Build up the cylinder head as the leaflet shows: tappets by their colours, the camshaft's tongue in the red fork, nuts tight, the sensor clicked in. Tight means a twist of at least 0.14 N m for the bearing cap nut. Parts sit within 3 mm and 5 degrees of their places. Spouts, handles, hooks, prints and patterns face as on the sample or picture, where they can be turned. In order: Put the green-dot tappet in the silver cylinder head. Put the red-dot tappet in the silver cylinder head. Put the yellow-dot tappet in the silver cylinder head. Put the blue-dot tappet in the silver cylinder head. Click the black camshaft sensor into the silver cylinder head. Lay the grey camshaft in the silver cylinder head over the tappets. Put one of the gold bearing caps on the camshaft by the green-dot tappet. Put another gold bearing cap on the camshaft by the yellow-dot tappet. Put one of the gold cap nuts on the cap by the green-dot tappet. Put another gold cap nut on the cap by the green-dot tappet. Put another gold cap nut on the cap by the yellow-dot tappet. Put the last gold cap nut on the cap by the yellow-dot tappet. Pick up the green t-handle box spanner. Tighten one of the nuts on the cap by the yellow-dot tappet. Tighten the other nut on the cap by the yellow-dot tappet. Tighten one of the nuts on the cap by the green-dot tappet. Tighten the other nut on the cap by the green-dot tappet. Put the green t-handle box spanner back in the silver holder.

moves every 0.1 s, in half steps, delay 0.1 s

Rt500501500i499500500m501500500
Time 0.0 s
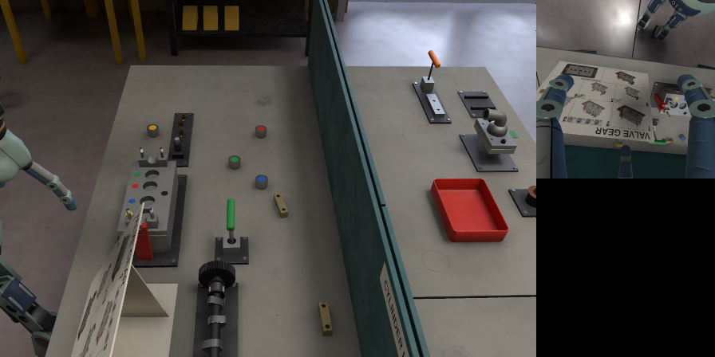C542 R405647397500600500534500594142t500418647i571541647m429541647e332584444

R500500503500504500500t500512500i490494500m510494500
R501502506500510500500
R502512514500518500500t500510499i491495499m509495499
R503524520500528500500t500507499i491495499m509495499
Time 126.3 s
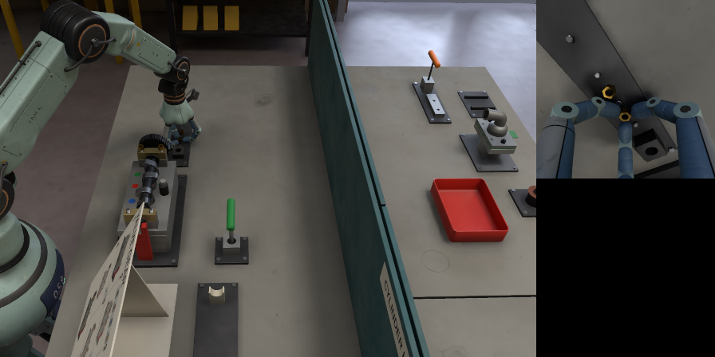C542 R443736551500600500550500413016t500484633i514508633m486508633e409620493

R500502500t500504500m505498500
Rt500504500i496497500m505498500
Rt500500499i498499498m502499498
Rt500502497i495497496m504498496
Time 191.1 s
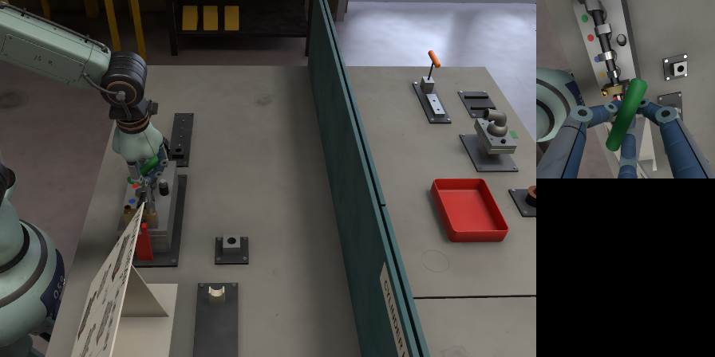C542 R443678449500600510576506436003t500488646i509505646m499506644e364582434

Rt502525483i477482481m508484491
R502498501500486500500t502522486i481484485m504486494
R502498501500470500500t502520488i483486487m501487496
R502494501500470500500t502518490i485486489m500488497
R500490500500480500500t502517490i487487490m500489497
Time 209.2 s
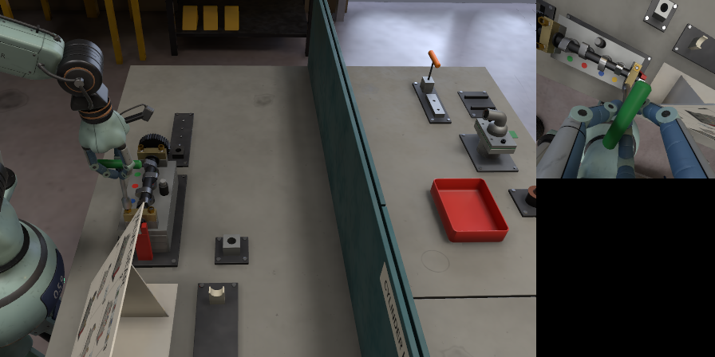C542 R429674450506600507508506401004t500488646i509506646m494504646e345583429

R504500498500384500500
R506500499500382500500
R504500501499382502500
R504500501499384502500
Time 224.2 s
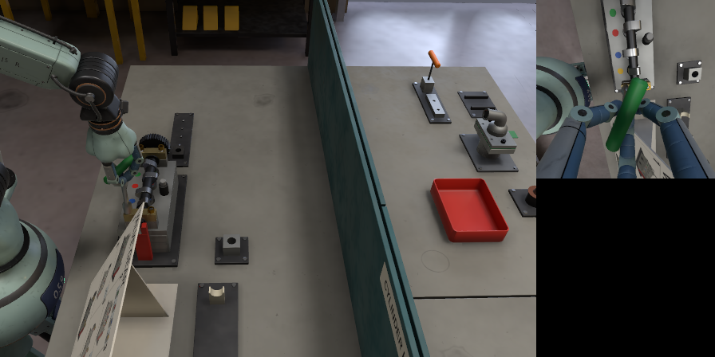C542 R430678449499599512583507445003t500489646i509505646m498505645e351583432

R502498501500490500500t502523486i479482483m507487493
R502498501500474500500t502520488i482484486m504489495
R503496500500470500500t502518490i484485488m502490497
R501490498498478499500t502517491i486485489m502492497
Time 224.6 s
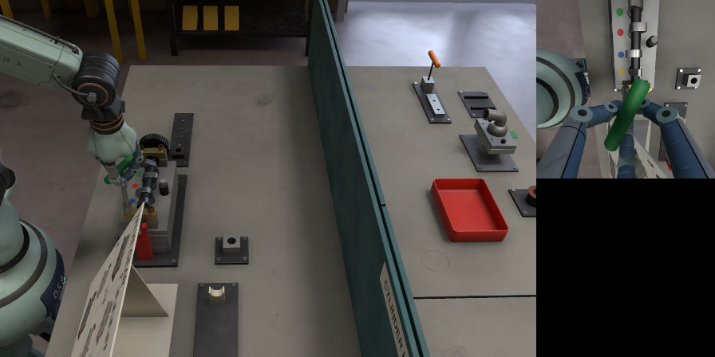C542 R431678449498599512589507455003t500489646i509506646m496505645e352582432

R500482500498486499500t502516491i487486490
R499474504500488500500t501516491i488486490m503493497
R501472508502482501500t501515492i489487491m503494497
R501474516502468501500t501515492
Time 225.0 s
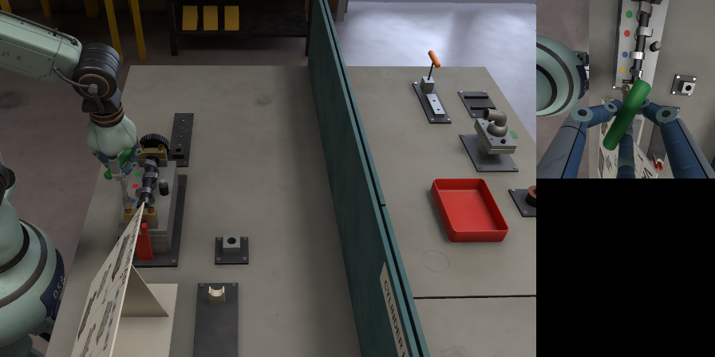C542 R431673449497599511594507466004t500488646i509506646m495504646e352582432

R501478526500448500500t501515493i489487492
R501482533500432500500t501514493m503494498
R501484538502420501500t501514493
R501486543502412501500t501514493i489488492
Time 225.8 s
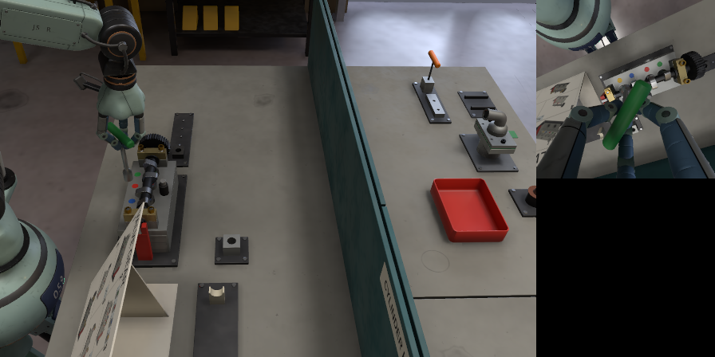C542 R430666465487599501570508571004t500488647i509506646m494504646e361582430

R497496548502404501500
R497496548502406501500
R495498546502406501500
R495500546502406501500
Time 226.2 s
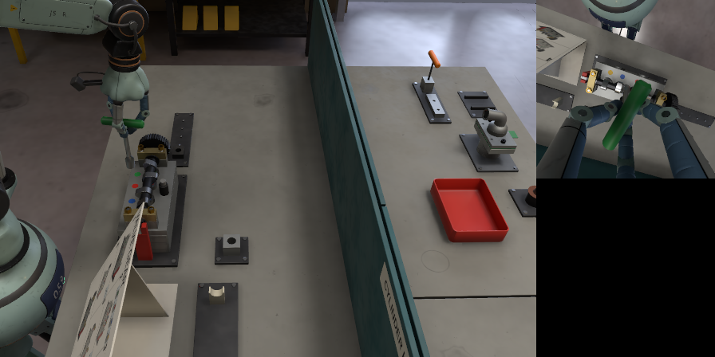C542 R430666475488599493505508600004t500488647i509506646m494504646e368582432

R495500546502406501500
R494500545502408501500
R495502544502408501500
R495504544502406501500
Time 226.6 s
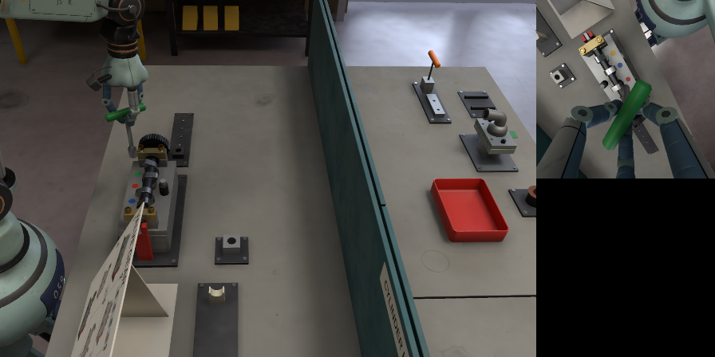C542 R429666485495599487439507579004t500488647i509506646m494504646e372583434

R494506545502404501500
R493506542503404500500
R493508540502408501500
R494512538502414501500
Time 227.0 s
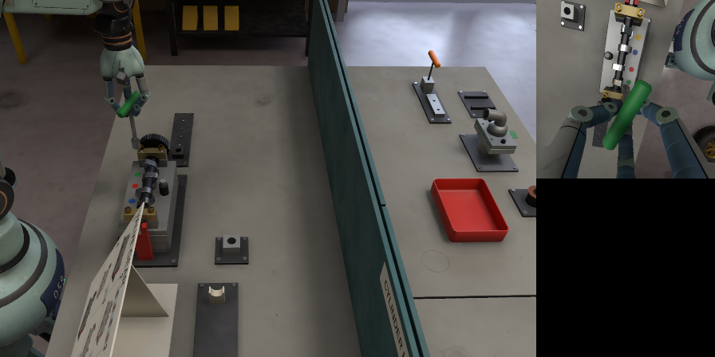C542 R428667495504599488402507519004t500488647i509506646m494504646e374583436

R497514535502426501500
R496516525500440500500
R498518516501458498500
R498520509503474500500
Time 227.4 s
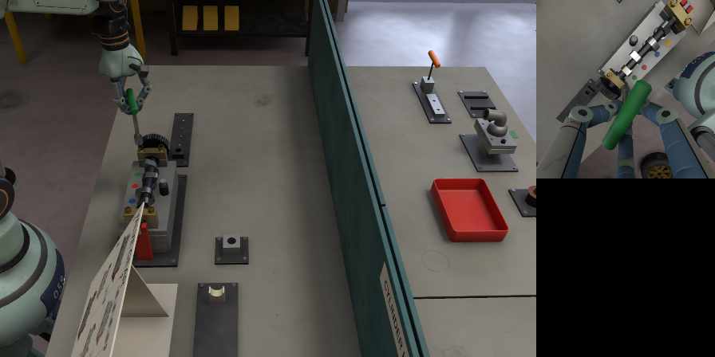C542 R427671501510599491406506468004t500488647i509506646m494504646e375583438

R499514504
R499506502500498500500
hold
Rt501514493i490487492m504496498
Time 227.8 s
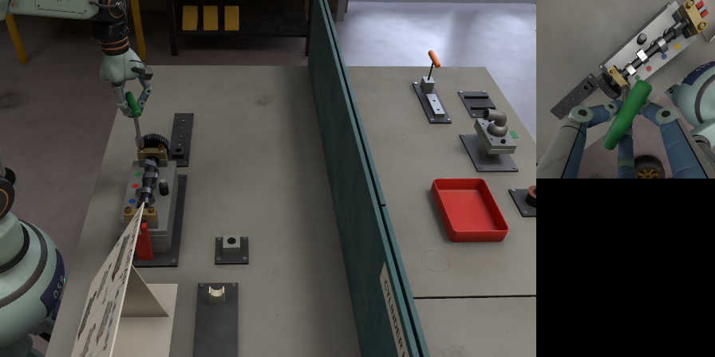C542 R427673502510599493408507461004t500488647i509506646m494504646e375583439

hold
R500504500500498500500
R499512502500496500500
R500514503500524500500
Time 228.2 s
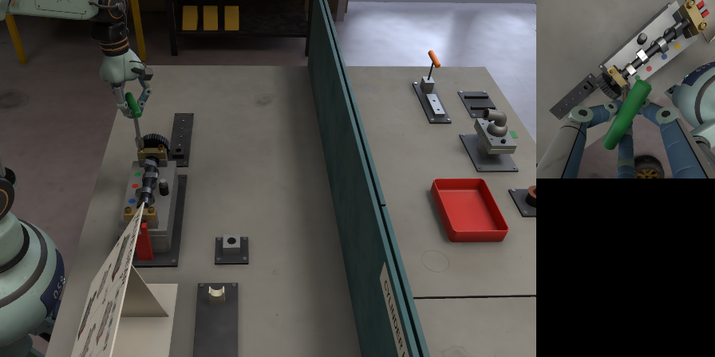C542 R427674502510599493409507460004t500488647i509506646m494504646e375583439

R502508501500572500500
R503504502500602500500
R505504504500608500500
R506504502500612500500
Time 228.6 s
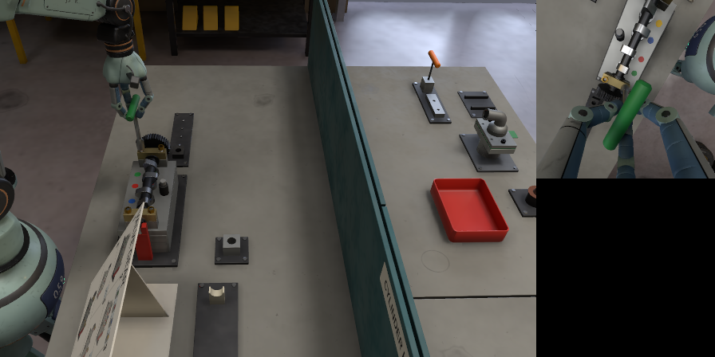C542 R427676503505599489401507513004t500488647i509506646m495504646e378584442

R504502498500612500500
R504500498500610500500
R504500498500610500500
R504500498500610500500
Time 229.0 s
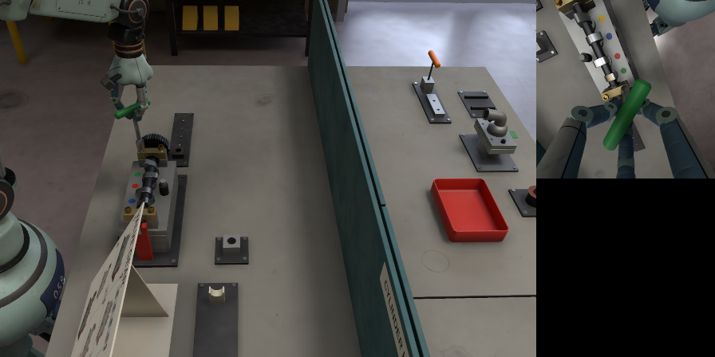C542 R428676503495599489444506583004t500488647i509506647m495504646e381585445

R504500495500610500500
R504500495500610500500
R501500496500612500500
R501500496500612500500
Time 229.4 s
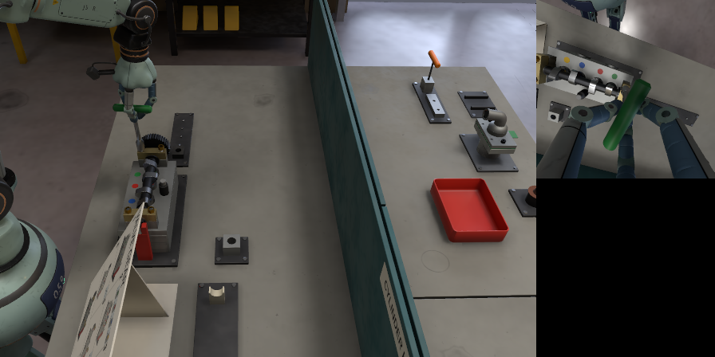C542 R428676502488599496524506597004t500488647i509506646m495504646e382585444

R499500494500608500500
R498500496500608500500
R498498496500612500500
R496500495500610500500
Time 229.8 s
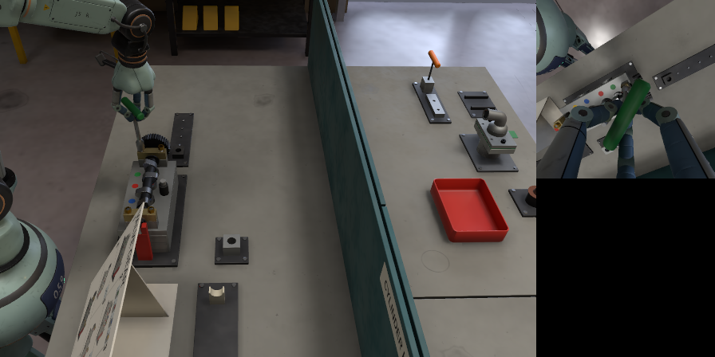C542 R428677502489599506588506547004t500488647i509506647m495504646e379584441

R495500496500612500500
R496498499500612500500
R496498499500610500500
R496500499500610500500
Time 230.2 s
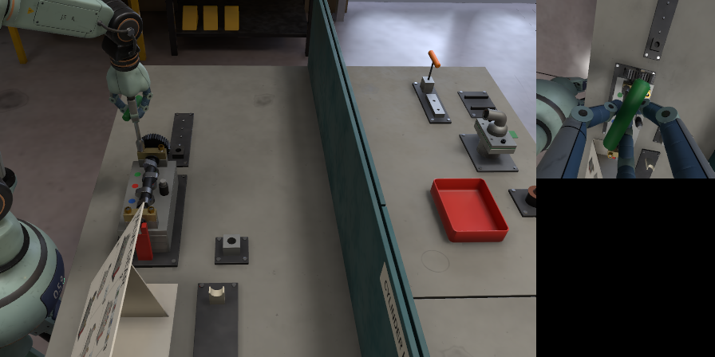C542 R428677501498599512594507466004t500488647i510506647m495504646e374583436

R494498501500610500500
R494498501500610500500
R496500502500612500500
R496500505500610500500
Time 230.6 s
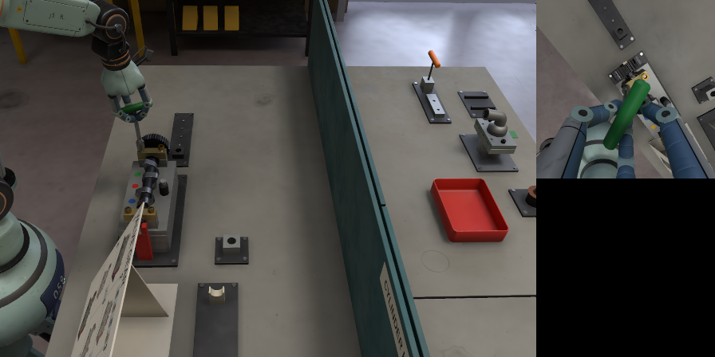C542 R427677501507599510538506408004t500488647i510506647m495504646e371583433

R496498505500612500500
R498492503500584500500
R500484503500538500500
R501484498500478500500
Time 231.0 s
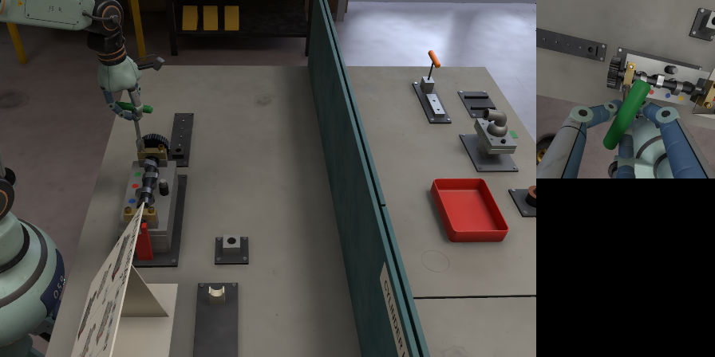C542 R427676502512599503472507404004t500488647i509506647m495504646e372583434

R501492496500422500500
R502498494500392500500t501513493i491489493
R504498495500384500500t501514492i490488492m505495496
R504498498500384500500t501514493i489488492
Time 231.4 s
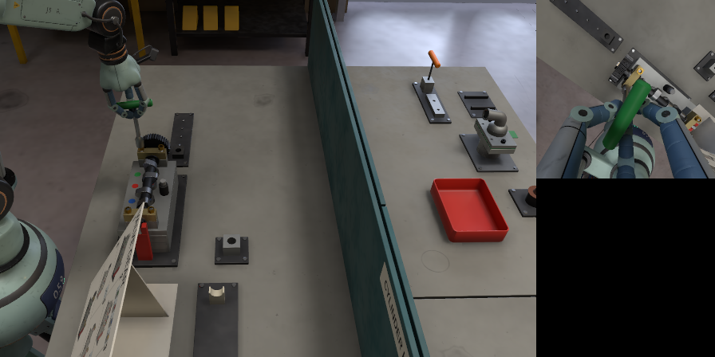C542 R427674501508599509530506405004t500488647i509506647m495504646e371583432

R506500499500382500500t501514493m504495497
R506500499500384500500t501514492i490488492
R506498499500382500500
R504500501500384500500
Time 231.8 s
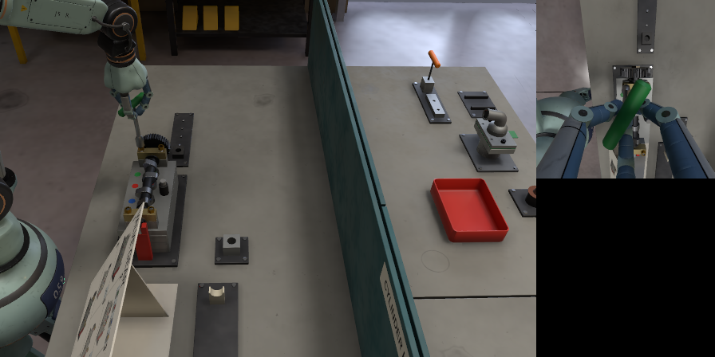C542 R428674501498599512593506463004t500488647i509506647m495504646e372583434

R505500504500384500500
R504500505500384500500
R504500505500384500500
R502500504500384500500
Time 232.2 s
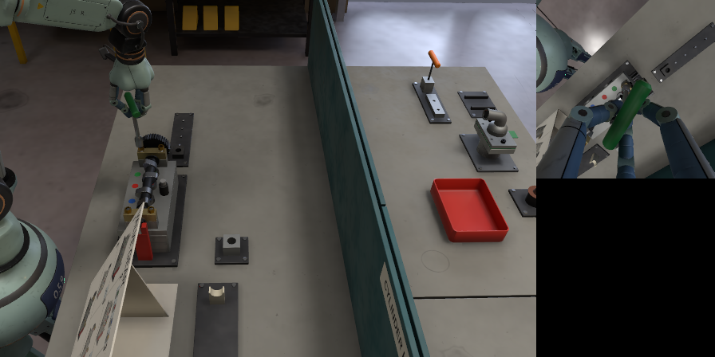C542 R428674502490599507588506547004t500488647i509506647m495504646e377584439

R499498504499382502500
R499498504499384502500
R499500504500384500500
R498500503500384500500
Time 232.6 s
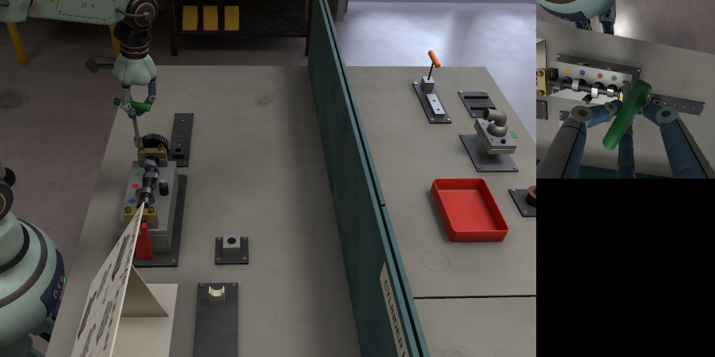C542 R428674502488599495519507598004t500488647i509506647m495504646e381585443

R496498505500382500500
R495498504500384500500
R496500502500382500500
R494500501500384500500
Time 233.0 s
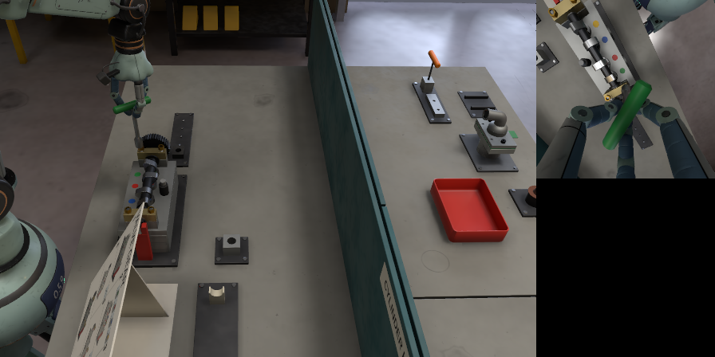C542 R428674503496599488436507576004t500488647i509506647m495504646e381585445

R493498500499384502500
R496498499499384502500
R497500498500384500500
R497500498502414501500
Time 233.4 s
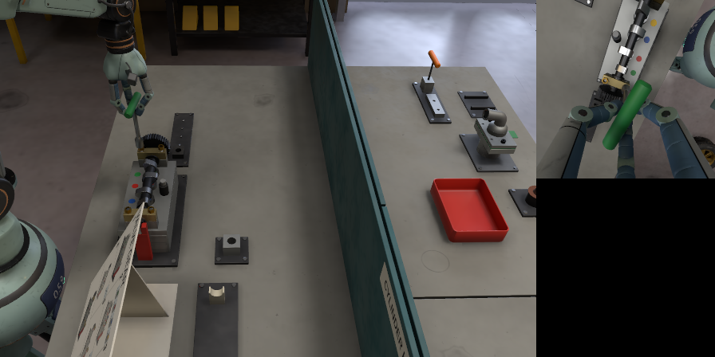C542 R427674503506599489400506500004t500488647i509506647m495504646e378584442

R497498498500460500500
R500498500500492500500
hold
hold
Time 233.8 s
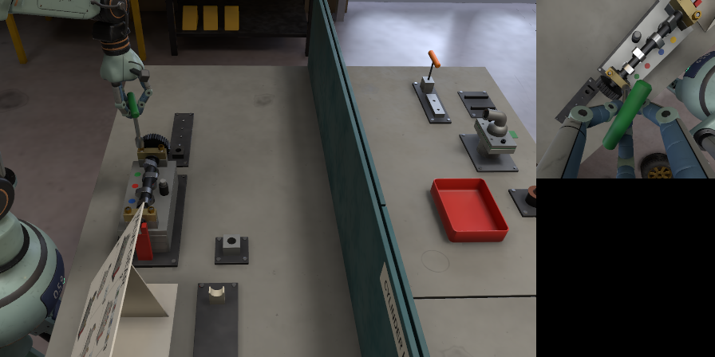C542 R427674503509599491404506471004t500488647i509506647m495504646e376583440

R500500500
R500502503t501514493m504496498
R500506503
R500508503500502500500
R502508501500532500500
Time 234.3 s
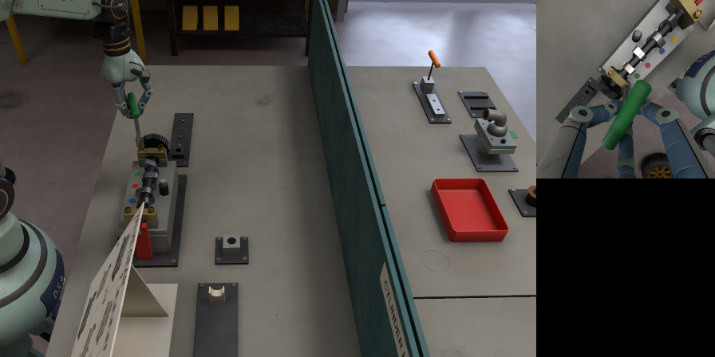C542 R427675503509599491404506472004t500488647i509506647m495504646e377584440

R502506501500578500500
R504504501500606500500
R507504500500616500500
R506504499500616500500
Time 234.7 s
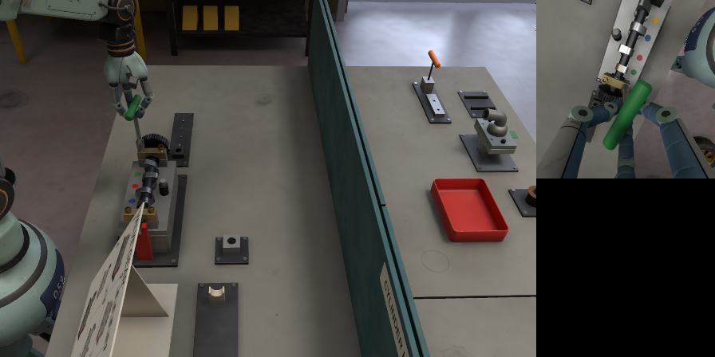C542 R427676503504599488402506520004t500488647i509506647m495504646e379584443

R506502499500618500500
R504500498500616500500
R504500498500616500500
R504500495500616500500
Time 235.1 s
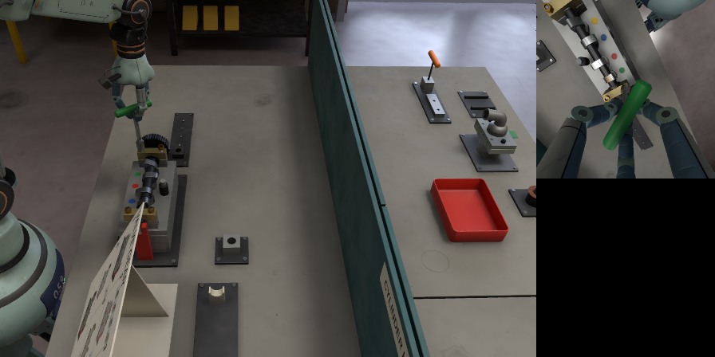C542 R428676503493599490454506589004t500488647i509506647m495504646e382585446

R502500494500616500500
R499500494500618500500
R499500494500618500500
R499500494500616500500
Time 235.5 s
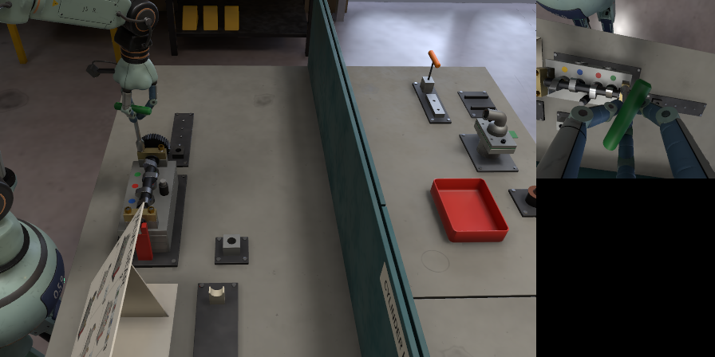C542 R428677502488599499540506592004t500488647i509506647m495504646e381585443

R498500493500616500500
R496500495500616500500
R497500498500616500500
R496498499500616500500
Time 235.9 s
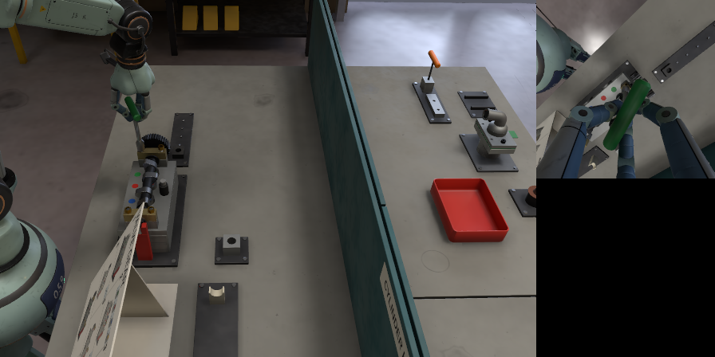C542 R428677501491599509596506528004t500488647i509506647m495504646e377584439

R494498498500616500500
R493498500500618500500
R494500501500618500500
R496500502500618500500
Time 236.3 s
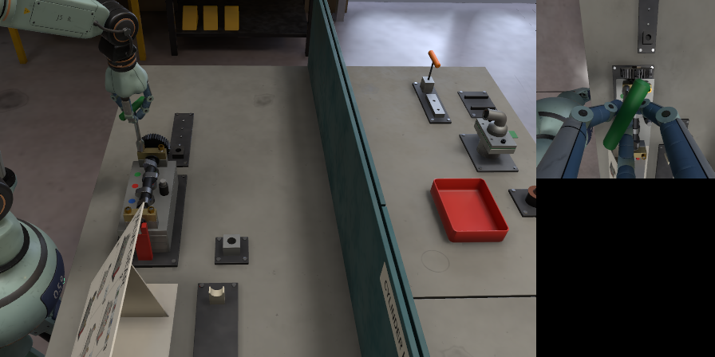C542 R427677501501599512583506444004t500488647i510506647m495504646e372583434

R495498504500614500500
R496498505501618498500
R498500506501618498500
R498494503500588500500
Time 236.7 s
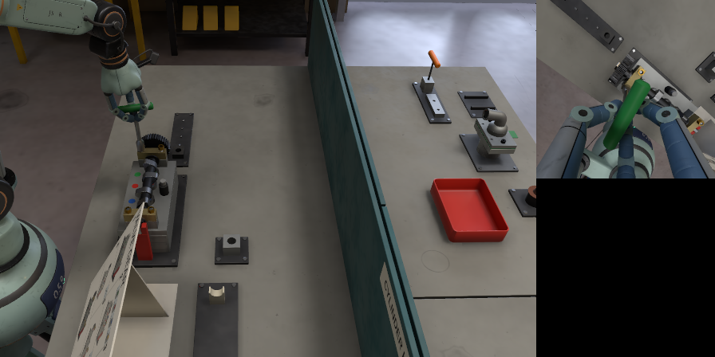C542 R427677502510599507510506401004t500488647i510506647m495504646e372583433

R499484502500540500500
R501482498500480500500
R501490496500422500500
R502496494500392500500t501513493i491489493m503496497
